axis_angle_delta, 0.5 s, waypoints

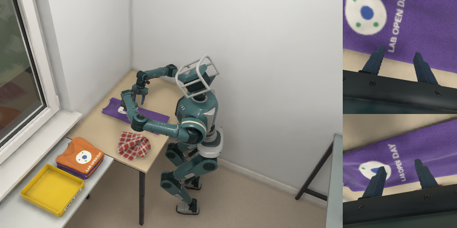R 453 -175 90, 7 24 -97, -97 26 -1, 55. L 480 -58 91, -7 -25 -97, -97 25 1, 55. Base. Camera 91 1478 1649, 5 -71 -70, -99 -14 7

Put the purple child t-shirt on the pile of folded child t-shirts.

right position: -0.2 1.1 -6.8; rotation: -0.91 0.34 0.22 2.0
left position: 0.0 -0.1 -6.7; rotation: 0.95 -0.31 -0.01 1.8
base: 0.0 0.0 0.0
